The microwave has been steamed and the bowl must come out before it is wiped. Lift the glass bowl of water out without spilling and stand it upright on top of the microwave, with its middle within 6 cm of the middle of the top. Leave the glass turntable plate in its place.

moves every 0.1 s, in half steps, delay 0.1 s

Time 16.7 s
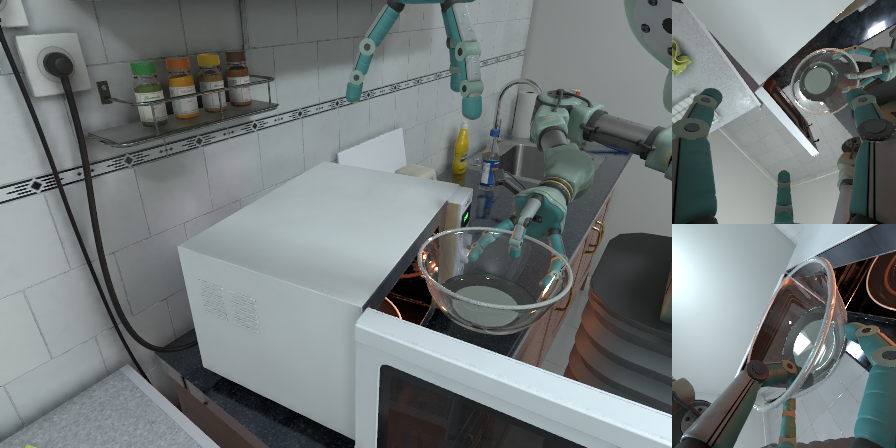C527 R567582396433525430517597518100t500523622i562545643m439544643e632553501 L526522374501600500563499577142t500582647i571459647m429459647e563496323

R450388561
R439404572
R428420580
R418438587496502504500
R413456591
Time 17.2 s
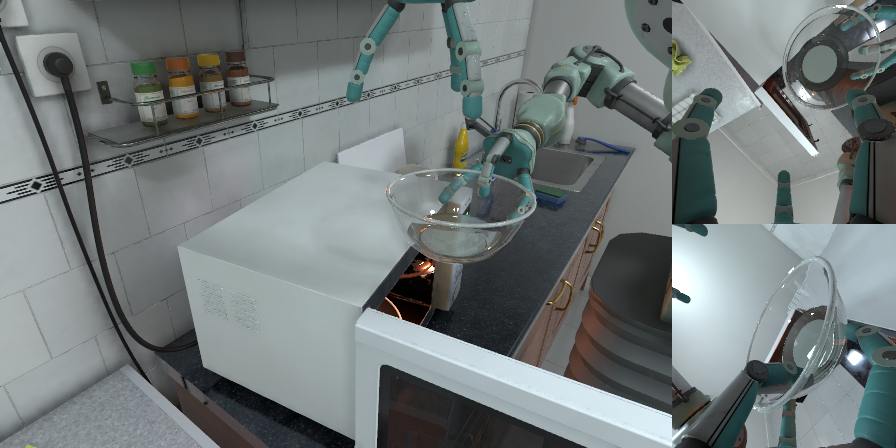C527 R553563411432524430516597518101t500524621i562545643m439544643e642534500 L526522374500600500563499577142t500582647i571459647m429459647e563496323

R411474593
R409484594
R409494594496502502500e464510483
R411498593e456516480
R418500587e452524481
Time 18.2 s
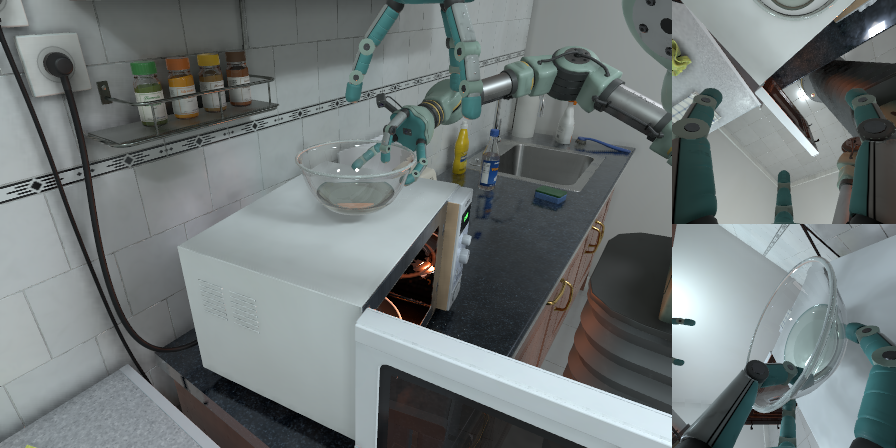C527 R518563446431524431517597517101t500524622i562545643m439544643e629537492 L526522374501600500563499577142t500582647i571459647m429459647e564496323

R470512537500504502500e464530485
R482520524502502500500e471524487
R493524511504502498500e479520492
R500524504504500496500e483518494
R504520500e487514495
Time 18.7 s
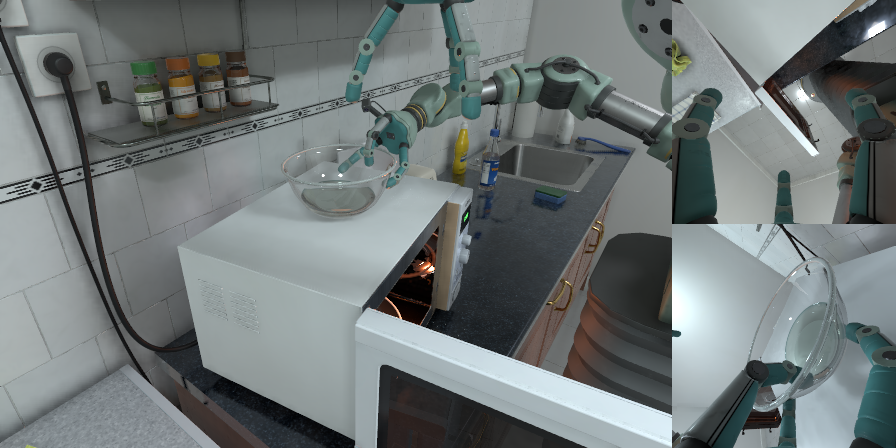C527 R513568451431528433520596519101t500524622i562545643m439544643e624540490 L526522374501600500563499577142t500582647i571459647m429459647e564496323

R506514499502500498500e489510495
Re492512499
hold
hold
hold
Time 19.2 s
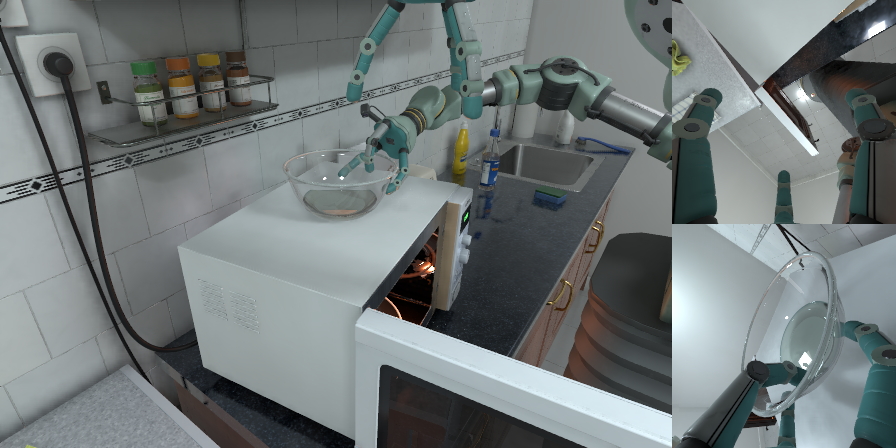C527 R513571451432530434522595521100t500524620i562542644m439542644e624540489 L526522374500600500563499577142t500582647i571459647m429459647e563496323

hold
R504500500500500500500t500494504i494493502m505494502
Rt500498501i498497501m501497501
Rt500500499i501501500m499501500
R506498499t500502497i503503499m498502499
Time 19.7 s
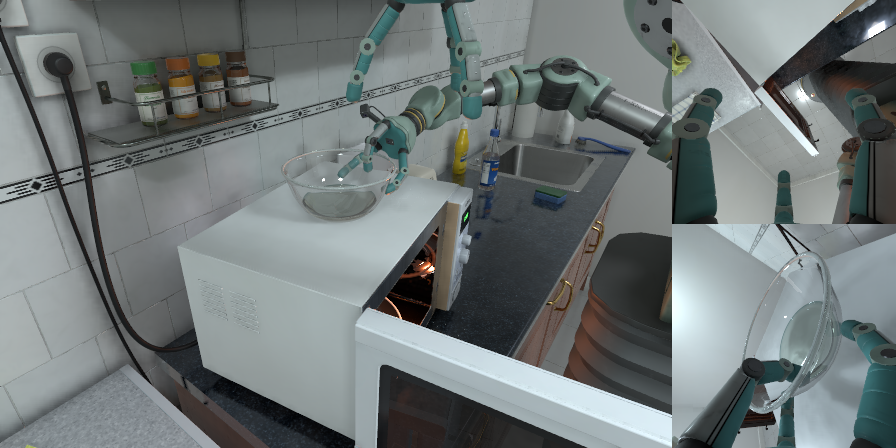C527 R513571451432531434522595522096t500520623i562540644m439542644e623540489 L526522374501600500563499577142t500582647i571459647m429459647e563496323

Rt500500498i504503500m496503500
Rt500498498i504503499m496502499
Rt500471514i508503501m491502501
Rt500439521i506500502m492499502
Rt500432520i504498503m495498503
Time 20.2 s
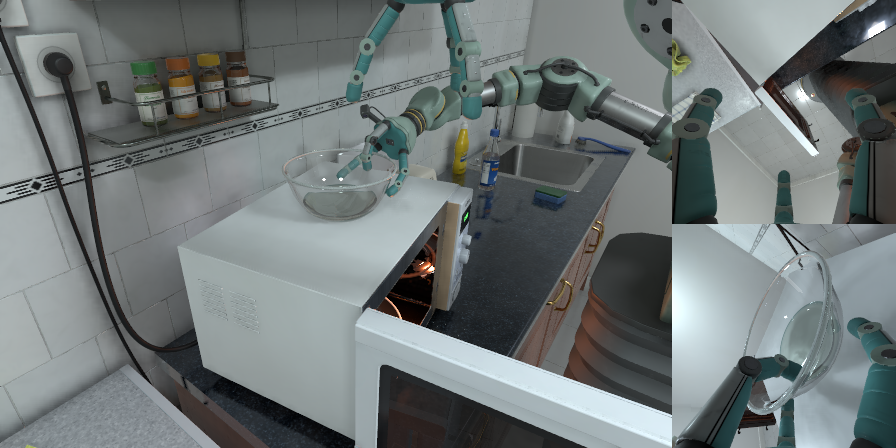C527 R513571451432530434522595521100t500496635i572545644m429545644e623541489 L526522374501600500563499577142t500582647i571459647m429459647e563496323

Rt500446511i500496502m499497502
Rt500456503m501497501
Rt500472501i499498501m501498501
Rt500483500
hold
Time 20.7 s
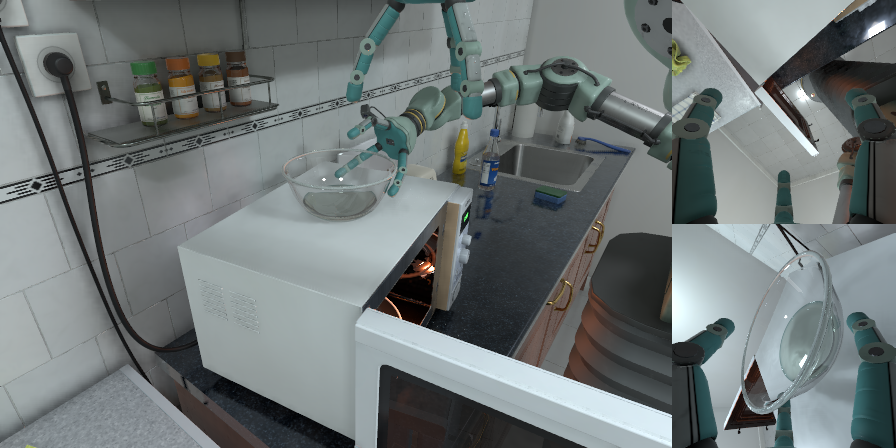C527 R513571451432530434522595521142t500426647i572542646m429542646e623541489 L526522374501600500563499577142t500582647i571459647m429459647e563496323

hold
Rt500499500
hold
hold
hold
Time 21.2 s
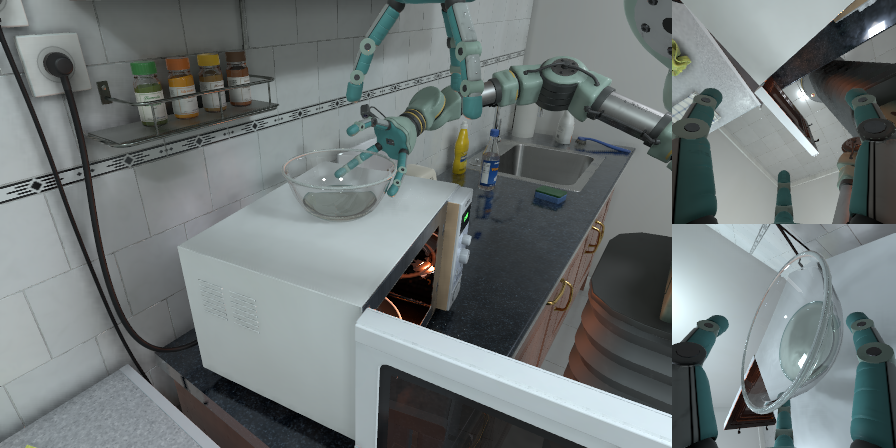C527 R513571451432530434522595521142t500424647i571541647m429542647e623541489 L526522374501600500563499577142t500582647i571459647m429459647e563496323

hold
hold
hold
R504498500
Ri499499500m502498500
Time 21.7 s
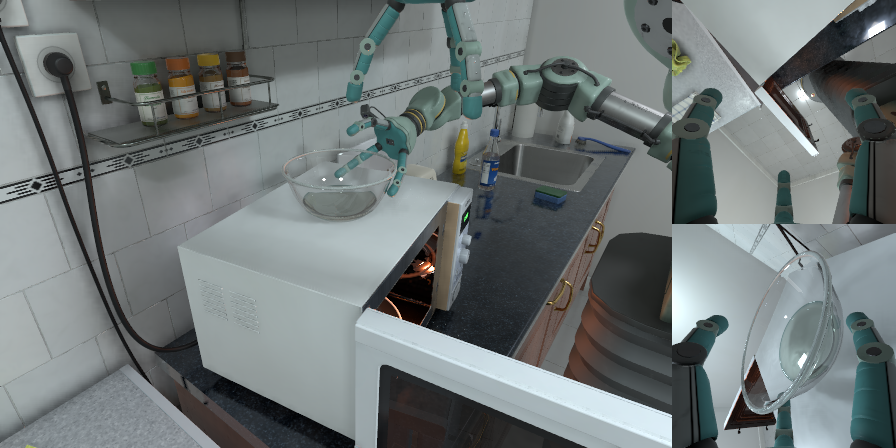C527 R513571451432530434522595521142t500424647i571541647m429542647e623541489 L526522374501600500563499577142t500582647i571459647m429459647e563496323

Ri497498500m504497500
Ri495497500m505497500
R506498499i495497500
hold
hold
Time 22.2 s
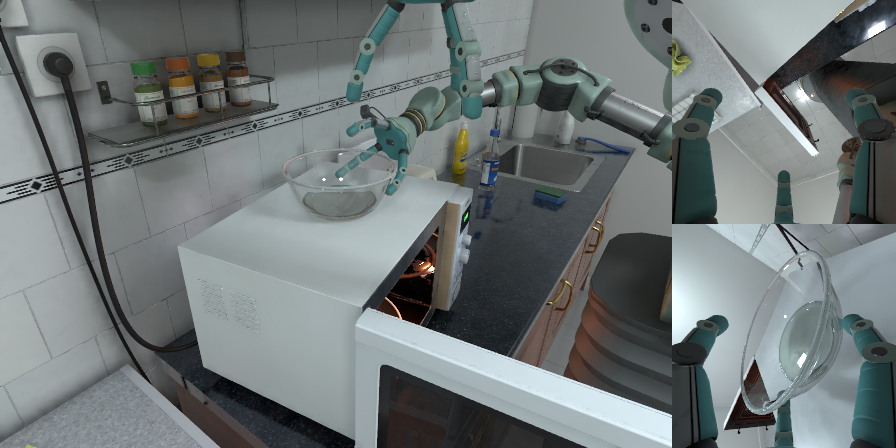C527 R513571451432530434522595521137t500424647i567539647m434538647e623541490 L526522374501600500563499577142t500582647i571459647m429459647e563496323

R513494507
R524492518i497499500
R542488536
R560486554i499500500
R575482569i501500500
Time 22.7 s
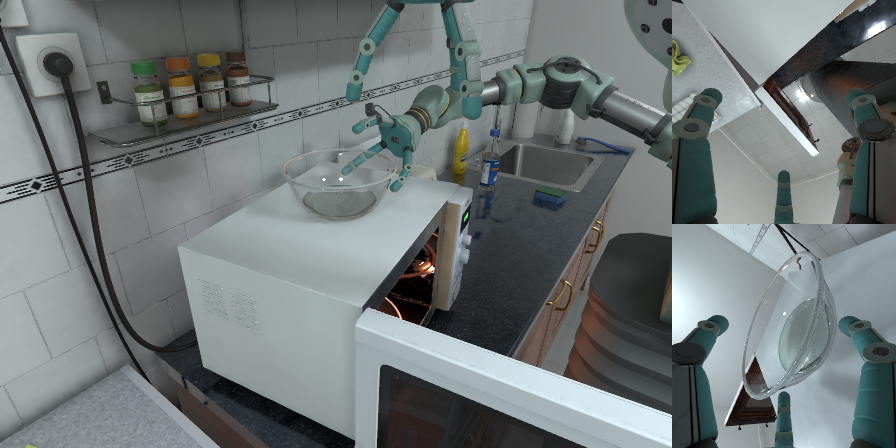C527 R518570456431530434522595521135t500424647i564537647m434538647e629540494 L526522373501600500563499577142t500582647i571459647m429459647e563496323

R582480576
R582480576i501500500
R575482569e562492532
R560486554e546494521
R544488536e529496513
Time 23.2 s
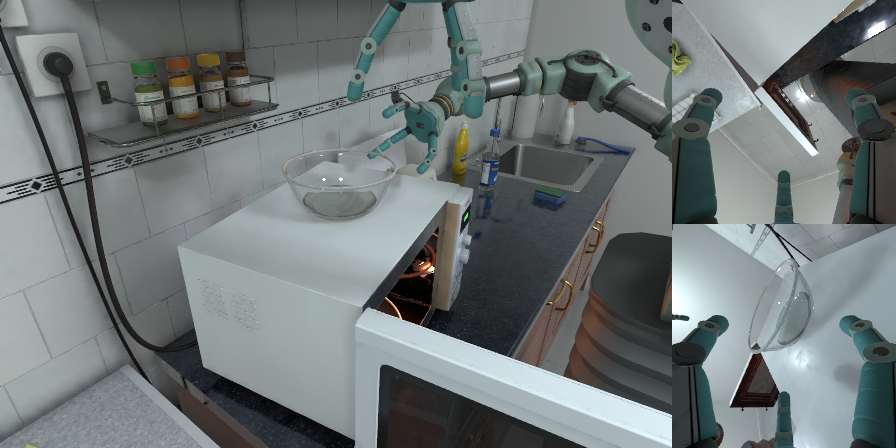C527 R534567471431530434522595521136t500424647i565538647m434538647e644537502 L527522374500600500563499577142t500582647i571459647m429459647e563496323

R524494518e513502507
Re500502502
hold
hold
hold
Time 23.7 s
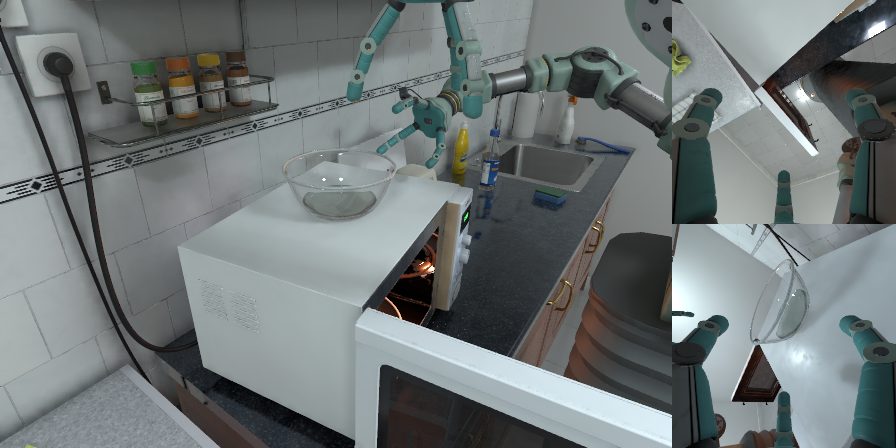C527 R536566474432530434522595521136t500424647i565538647m434538647e646537503 L526522374500600500563499577142t500582647i571459647m429459647e563496323

hold
hold
hold
hold
hold
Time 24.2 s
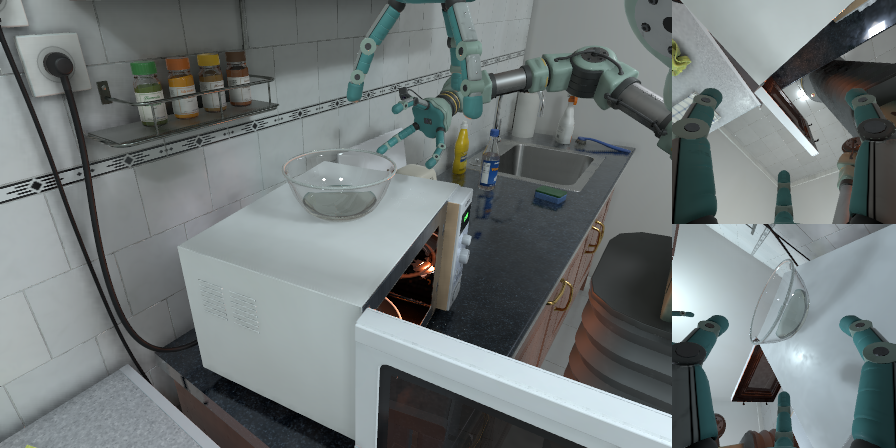C527 R536566474432530434522595521136t500424647i565538647m434538647e646537503 L526522374500600500563499577142t500582647i571459647m429459647e563496323

hold
hold
hold
hold
hold
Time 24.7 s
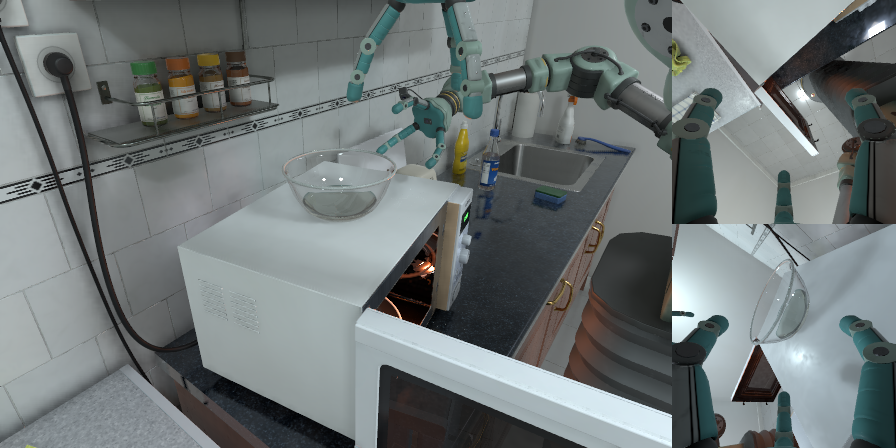C527 R536566474432530434522595521136t500424647i565538647m434538647e646537503 L526522374500600500563499577142t500582647i571459647m429459647e563496323

done
